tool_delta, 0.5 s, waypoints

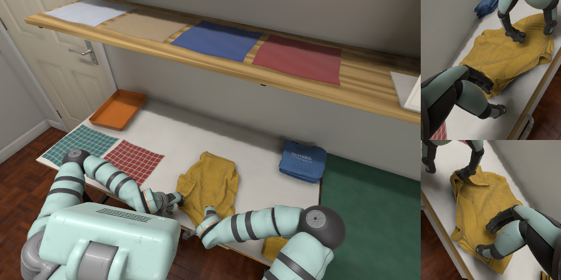R 32 803 317, 0 100 0, 8 0 100, 34, tips 13 16 104, 18 62 105, 3 62 105. L -95 802 367, 0 100 -1, -65 0 -76, 34, tips 13 -16 105, 18 -62 105, 3 -62 106. Base. Camera 1641, 4 74 67, 100 -5 0

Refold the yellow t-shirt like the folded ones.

R479508475498501486501t500499500i500501500m500500500 L480493475502501514499t500500500i500499500m500500500 B500500500
